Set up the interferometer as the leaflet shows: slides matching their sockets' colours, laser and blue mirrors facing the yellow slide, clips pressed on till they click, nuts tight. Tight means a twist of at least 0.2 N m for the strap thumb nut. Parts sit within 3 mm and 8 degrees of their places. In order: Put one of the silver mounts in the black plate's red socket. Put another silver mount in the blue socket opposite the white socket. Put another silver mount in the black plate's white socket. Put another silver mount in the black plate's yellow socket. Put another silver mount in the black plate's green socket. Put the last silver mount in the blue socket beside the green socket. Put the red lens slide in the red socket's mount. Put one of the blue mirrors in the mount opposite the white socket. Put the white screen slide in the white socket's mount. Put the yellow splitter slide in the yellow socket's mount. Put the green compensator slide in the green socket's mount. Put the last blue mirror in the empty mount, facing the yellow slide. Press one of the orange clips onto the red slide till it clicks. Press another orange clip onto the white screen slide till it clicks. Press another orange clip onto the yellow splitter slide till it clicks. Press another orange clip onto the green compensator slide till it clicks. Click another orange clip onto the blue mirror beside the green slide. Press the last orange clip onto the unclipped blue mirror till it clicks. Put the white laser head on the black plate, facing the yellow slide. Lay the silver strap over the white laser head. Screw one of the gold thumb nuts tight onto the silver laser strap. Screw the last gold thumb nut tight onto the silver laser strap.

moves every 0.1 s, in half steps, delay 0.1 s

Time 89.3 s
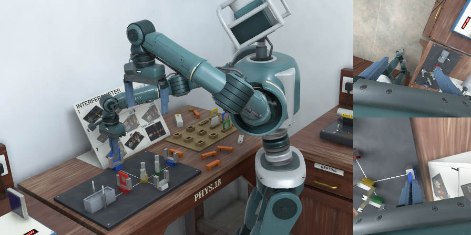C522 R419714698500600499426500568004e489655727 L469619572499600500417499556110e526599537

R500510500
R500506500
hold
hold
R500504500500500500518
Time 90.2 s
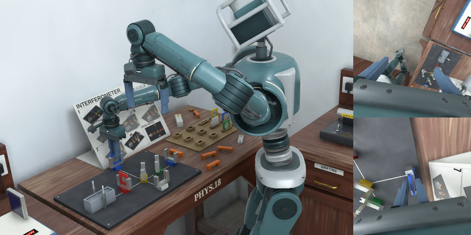C522 R419716698500600500426500568022e489656726 L468619572499600500417499556110e526599537

hold
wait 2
R502464504
R509428511
R528410528
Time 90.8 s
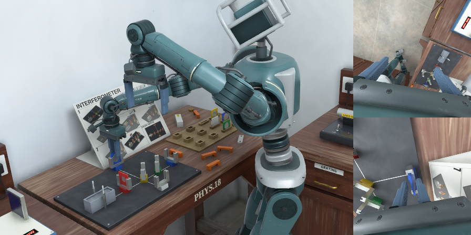C522 R419713698500600500426500568022e489655727 L468619572499600500417499556110e526599537

R551418548
R571446570
R586480583
R594498587
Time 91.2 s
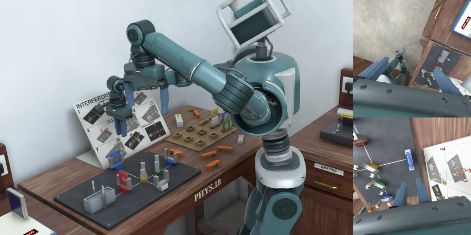C522 R429697708499600500426499567022e494651746 L469619572499600500417499556110e526599537

R596500587
R596500587
R594502587
R594504587
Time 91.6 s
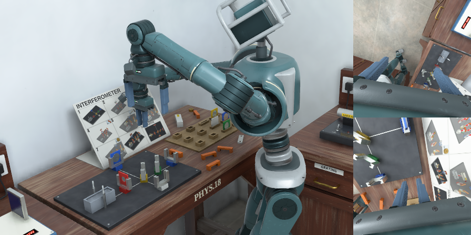C522 R450696726499600500426499568022e511654769 L469619572499600500417499556110e526599537

R594504587
R594504587
R594506587498500498500
R594510587
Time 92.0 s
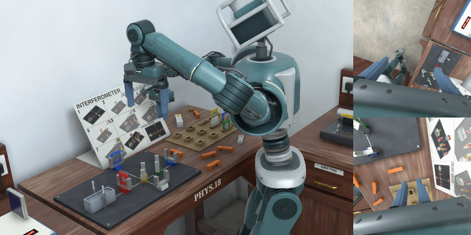C522 R470697745499600500426499568022e534651785 L469619572499600500417499556110e526599537

R592512587
R592516587
R592520585
R590524583
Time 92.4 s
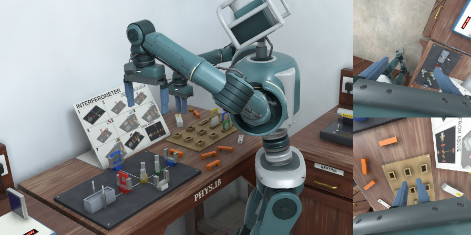C522 R491700763499600500426500568022e561641792 L469619572499600500417499556110e526599537

R590526585
R590530585
R586534581
R575540570
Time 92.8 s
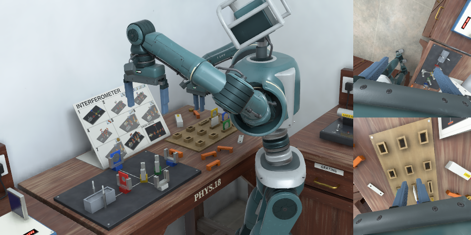C522 R511706781499600499426500568022e582626789 L469619572499600500417499556110e526599537

R562546559
R543546541
R526540524
R513524511
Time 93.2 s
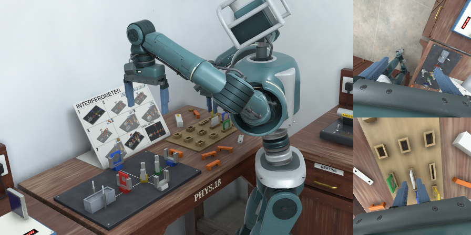C522 R525715794499600499426500568022e588620786 L469619572499600500417499556110e526599537

hold
R500500500
hold
R498502500
R498516500
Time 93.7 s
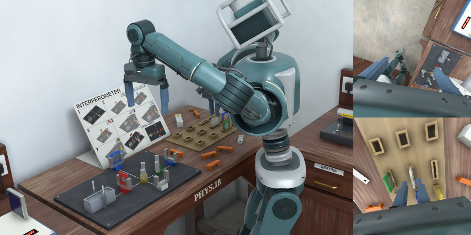C522 R526718795499600500426500568022e588620786 L469619572499600500417499556110e526599537

R498528500
R500530500
R500526500
R500514500
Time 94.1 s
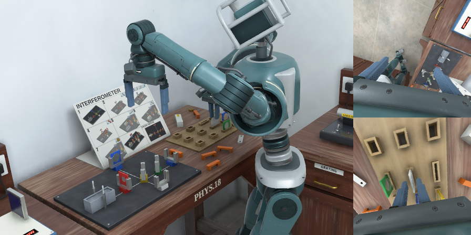C522 R526723795500600500426500568022e585622788 L469619572499600500417499556110e526599537

hold
hold
R500500500502500500478
hold
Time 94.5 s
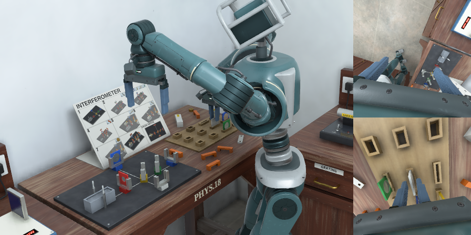C522 R526725795500600500426500568022e585623788 L469619572499600500417499556110e526599537

hold
hold
hold
hold
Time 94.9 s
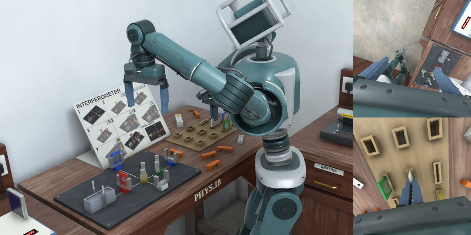C522 R526725795500600500426499568004e585623788 L469619572499600500417499556110e526599537

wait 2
R498466496e519496493
R495428490
R488404475
R483398459
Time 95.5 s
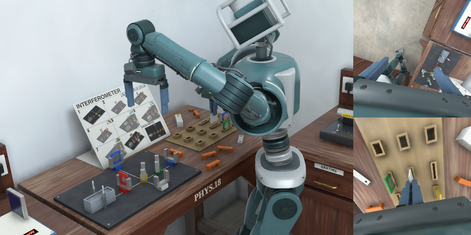C522 R525715793499600501426499568004e588621786 L469619572499600500417499556110e526599537

R473414434
R465440411498500498500
R456470396
R450492390
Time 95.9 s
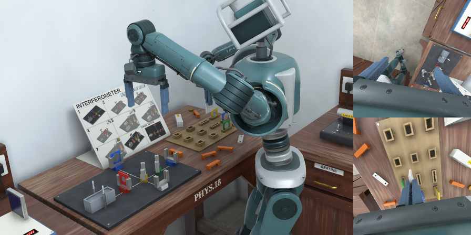C522 R519698778500600500426500568004e591619785 L469619572499600500417499556110e526599537

R446502388
R444502389
R444500389
R448500388
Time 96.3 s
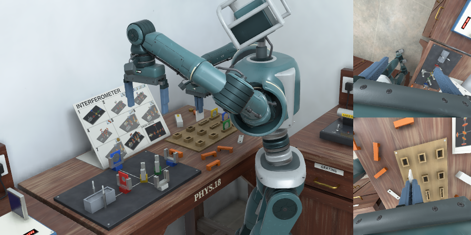C522 R506698754500600500426500568004e573632791 L469619572499600500417499556110e526599537

R455500384e371580484
R461500383e368570468
R461498383
R463500383
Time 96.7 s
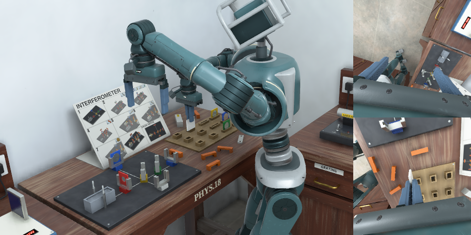C522 R496698729500600501426500568004e546650789 L469619572499600500417499556110e526599537

R463500381e377540425
R463500381e384512419
R461500383e392488418
R459500385e403484408
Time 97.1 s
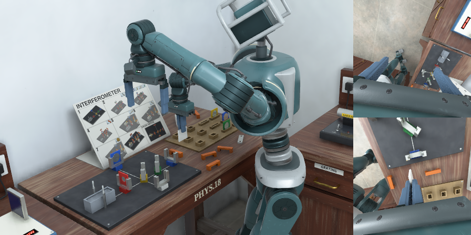C522 R487698704501600501426500568004e518658774 L469619572499600500417499556110e526599537

R457500384e415478407
R457500384e427482400
R456500386
R456504388
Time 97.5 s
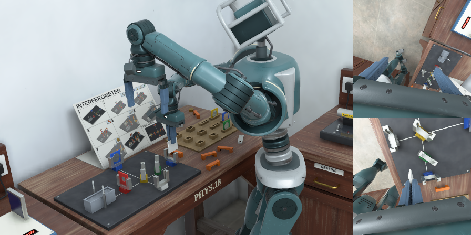C522 R477698679501600501426500568004e498654753 L469619572499600500417499556110e526599537

R459512399
R466520415
R475526438
R483530459
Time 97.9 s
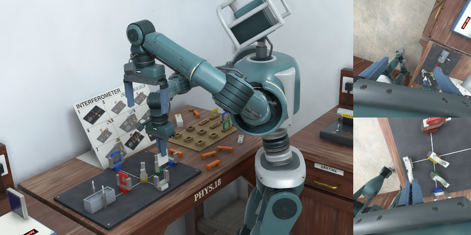C522 R469700660501600501426500568004e490654732 L468619572499600500417499556110e526599537

R492524479
R498516494
R500508500
hold
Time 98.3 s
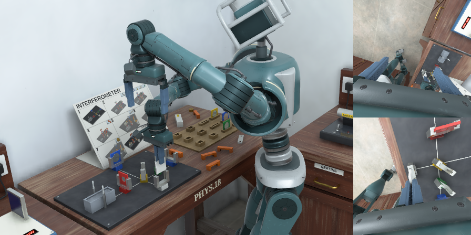C522 R467705655500600501426500568004e489656726 L469619572499600500417499556110e526599537

hold
R498502500500498500500
R498506500
R498510500
R500512500
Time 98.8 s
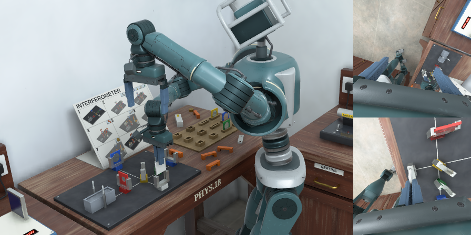C522 R467706655500600500426500567004e489657726 L469619572499600500417499556110e526599537

R500512500
R500510500
R500510500
R500510500
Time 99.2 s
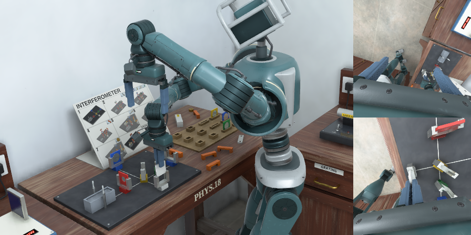C522 R467708655500600501426500567004e489658726 L469619572499600500417499556110e526599537

R500512500
R500512500
R500512500
R500510500
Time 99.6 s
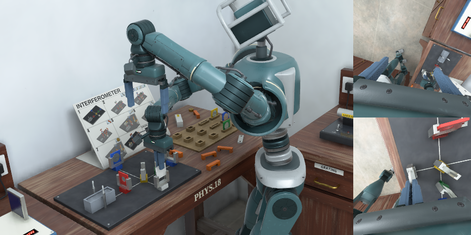C522 R467711655500600500426500567004e490659726 L469619572499600500417499556110e526599537

R500510500
R500512500
R500512500
R500510500
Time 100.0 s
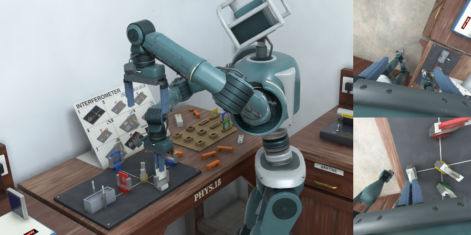C522 R467713655500600501426500567004e490660726 L469619572499600500417499556110e526599537

R500510500
R500512500
R500510500
hold
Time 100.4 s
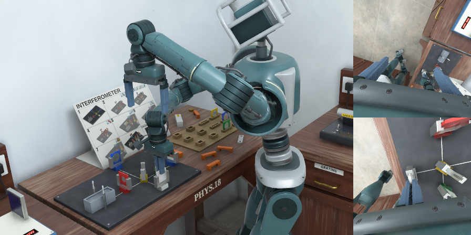C522 R467716655500600501426500567004e490661726 L469619572499600500417499556110e526599537

hold
R500500500
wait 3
R500500500500500500518
hold
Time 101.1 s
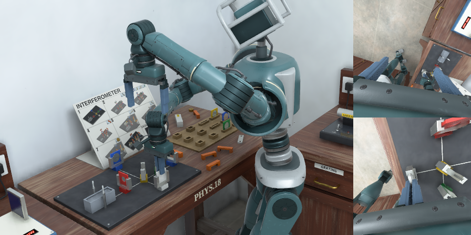C522 R467716655500600500426500567004e490661726 L469619572499600500417499556110e526599537

hold
hold
hold
hold
R502468504
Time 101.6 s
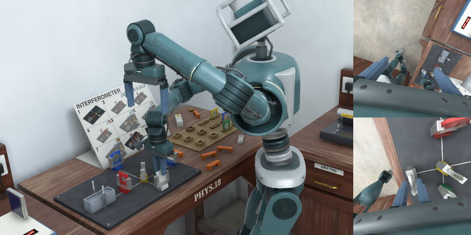C522 R467716655500600500426500567022e490661726 L469619572499600500417499556110e526599537

R503434512
R511416537
R521420562
R529446588
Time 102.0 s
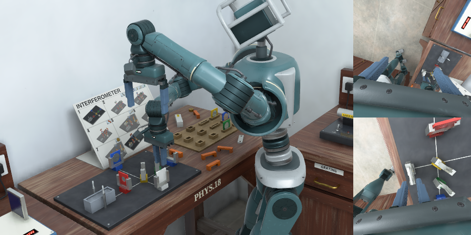C522 R468704658500600500426500567022e490656730 L469619572499600500417499556110e526599537

R534476607
R537494615
R541500617
R541502617
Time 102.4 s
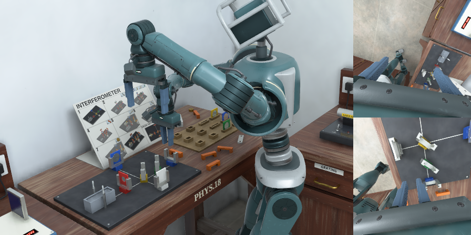C522 R475696679499600500426500567022e497653751 L469619572499600500417499556110e526599537

R539502617
R539502617
R541502617
R541500615
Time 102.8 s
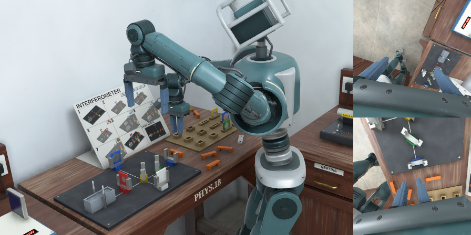C522 R485697705500600500426500567022e515651773 L468619572499600500417499556110e526599537

R539502615
R537502615
R539502615
R539504615
